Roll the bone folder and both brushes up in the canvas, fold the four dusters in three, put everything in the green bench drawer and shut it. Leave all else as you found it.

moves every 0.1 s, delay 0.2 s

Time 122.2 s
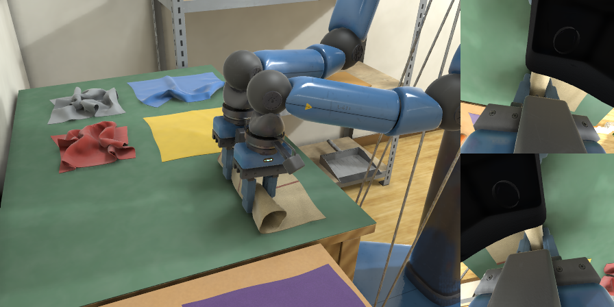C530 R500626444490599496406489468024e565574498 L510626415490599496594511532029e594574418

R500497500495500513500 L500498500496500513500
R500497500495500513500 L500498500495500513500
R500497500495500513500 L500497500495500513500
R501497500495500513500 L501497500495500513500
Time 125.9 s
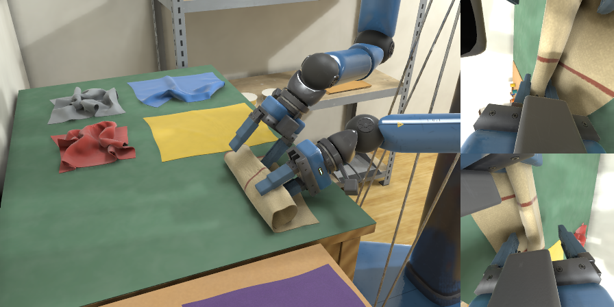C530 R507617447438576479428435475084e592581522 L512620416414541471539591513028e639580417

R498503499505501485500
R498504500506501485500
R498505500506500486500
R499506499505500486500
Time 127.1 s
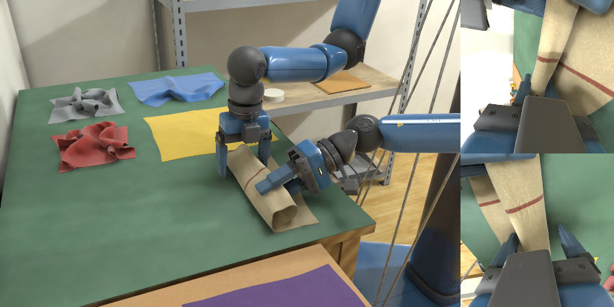C530 R504624446497600499405496468084e565574498 L512621416414541471539591513028e639580417

R501500500502500495500
R501499501502500495495
R502499501502500495500
R502500500502500495495
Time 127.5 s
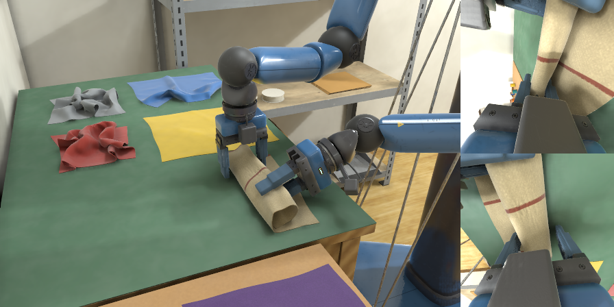C530 R505624446506600502405506468074e562573496 L512620416414541471539591513028e639580417

R502500500501500496500
R501499501501500496495
R501499500502500495500
R501499500502500495495
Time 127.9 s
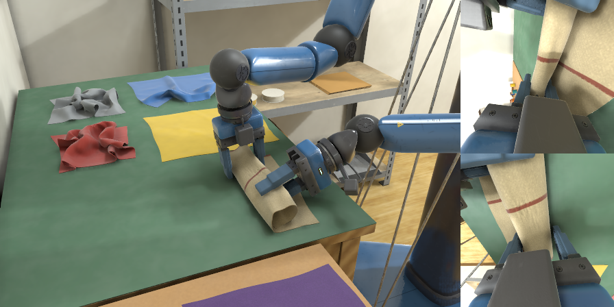C530 R505624446513599504406513468064e559571494 L512621416414541471539591513028e639580417

R502499501502500495500
R502499501502500495495
R501500500
R500500500500500499495
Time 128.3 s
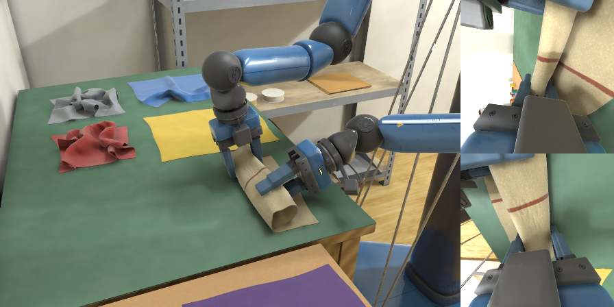C530 R506624446521598507408522469054e556569492 L512621416414541471539591513028e639580417

hold
R500499500500500500495
hold
R500500500500500500495
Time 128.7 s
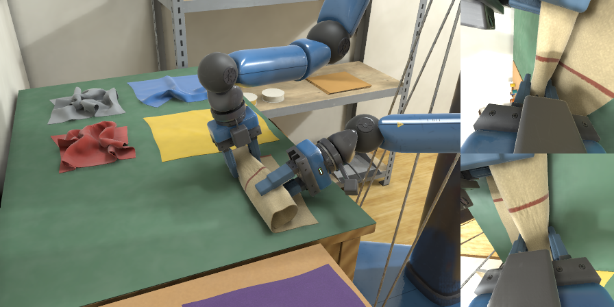C530 R506624446524597508408525469044e555568492 L512620416414541471539591513028e639580417

hold
R500500500500500500495
hold
R500499500500500500495
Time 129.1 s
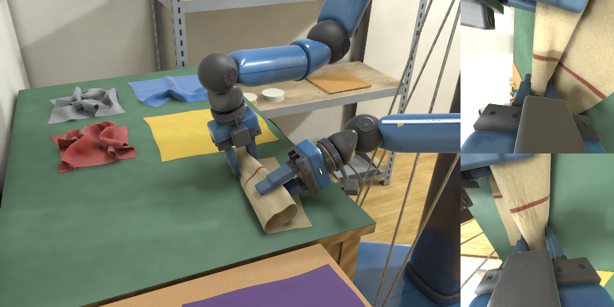C530 R506624446523597508408525469035e555568492 L512621416414541471539591513028e639580417

hold
R500500500500500500495
hold
R501500500500500500495
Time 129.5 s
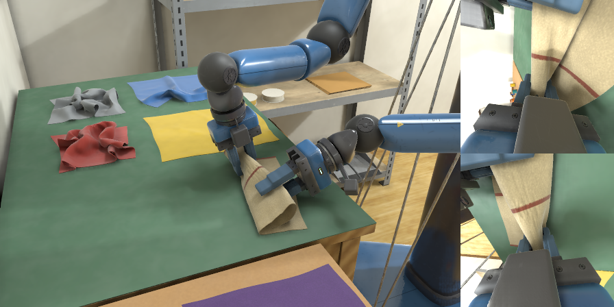C530 R506624446524597508408525469025e555568492 L512620416414541471539591513028e639580417

hold
R500500500500500500495
hold
hold
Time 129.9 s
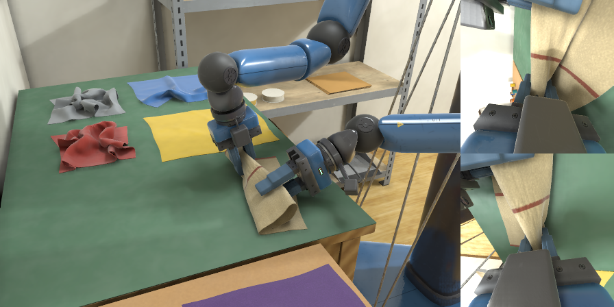C530 R506624446523597508408525469021e555568492 L512620416414541471539591513028e639580417

R500500500500500500504
hold
hold
hold
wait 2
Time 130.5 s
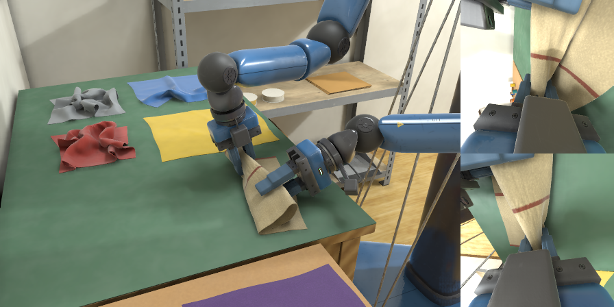C530 R506624446523597508408525469020e555568492 L512620416414541471539591513028e639580417

R501500501500500500500
hold
hold
hold
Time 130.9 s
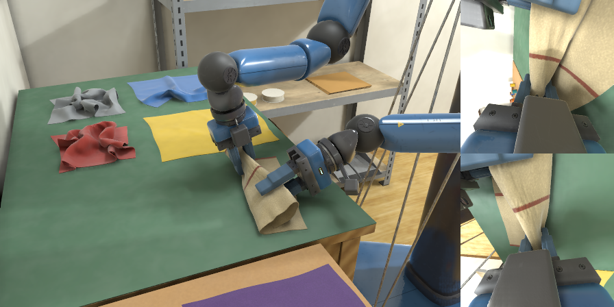C530 R506624446523597508408525469020e555568492 L512620416414541471539591513028e639580417

hold
hold
hold
hold
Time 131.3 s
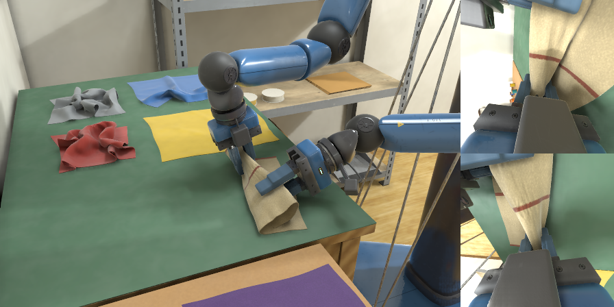C530 R506624447523597508408525469020e555568492 L512620416414541471539591514028e639580417

hold
hold
hold
hold
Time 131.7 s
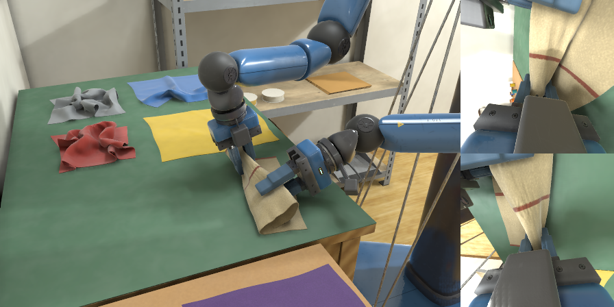C530 R506624447523597508408525469020e555568492 L512620416414541471539591514028e639580417

hold
R500501500500500500504
hold
hold
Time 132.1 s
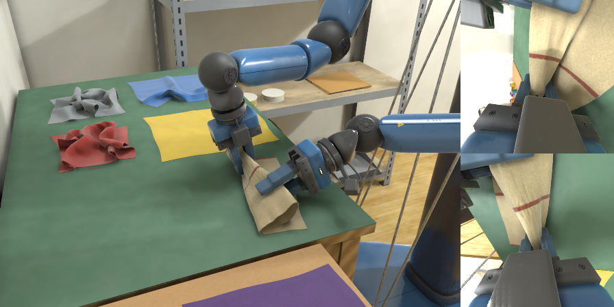C530 R506624447523597508408525469020e555568492 L512620416414541471539591513028e639580417

hold
hold
L499498500500501500510
L499496500500501500516
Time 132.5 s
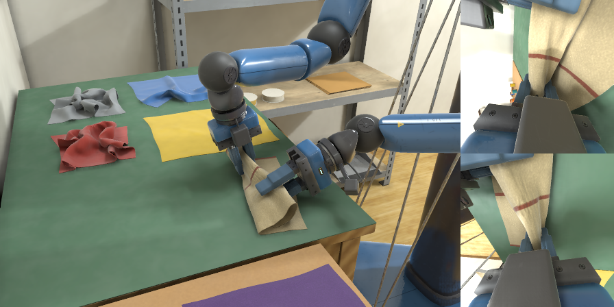C530 R506624446523597508408524469019e555568492 L512621416414541471539591513028e639580417

L499495501
L501494501500500500535
L510491504501500497500
L519490507502500494532
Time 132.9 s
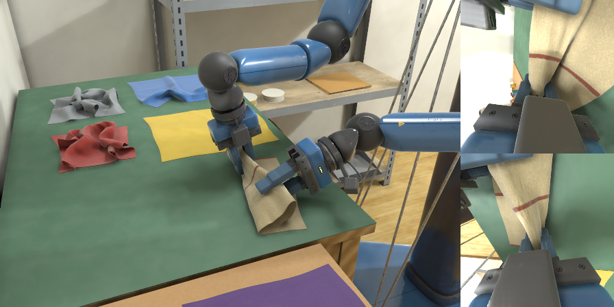C530 R506624446523597508408525469019e555568492 L512619416414541471539591513030e640580417

L517493506503500492500
L510497504504500490505
R500501500 L504501502504499487500
L499503500505500486503
